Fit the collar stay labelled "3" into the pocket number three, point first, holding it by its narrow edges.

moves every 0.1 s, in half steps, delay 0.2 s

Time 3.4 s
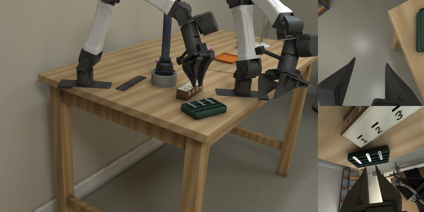C525 R539626565530582451586499551022 L592618532475581447460541582075

R510534493
R507538492504496498500
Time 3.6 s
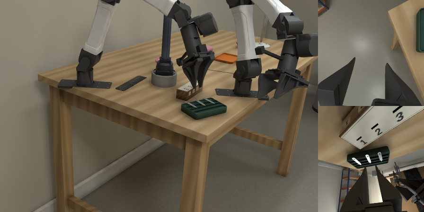C525 R539628565530582451585499552022 L592618532475581447460541582075

R507538492504496498500
R507538492
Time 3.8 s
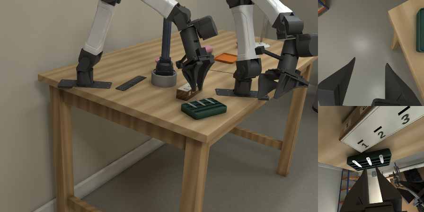C525 R539631564530582452585499552022 L592618532475581447460541582075

R507534492504498498500
R508526494502498499500
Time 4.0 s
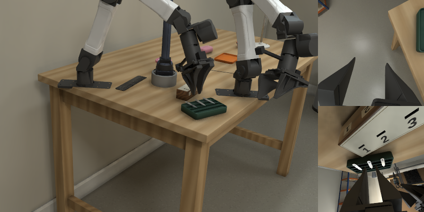C525 R539634564530583453585499552022 L592618532475581447460541582075

R507518496
R506512499
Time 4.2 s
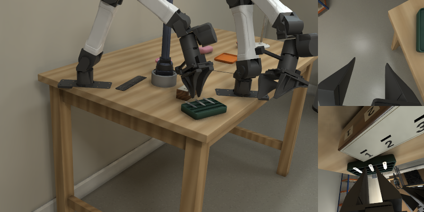C525 R539636563530583453585499552022 L592618532475581447460541582075

R504508500
hold
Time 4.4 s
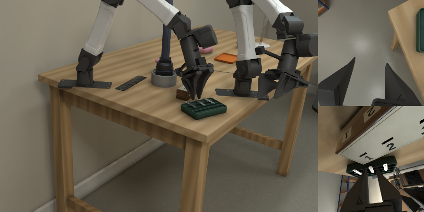C525 R539637563530583453585499552022 L592618532475581447460541582075

hold
hold
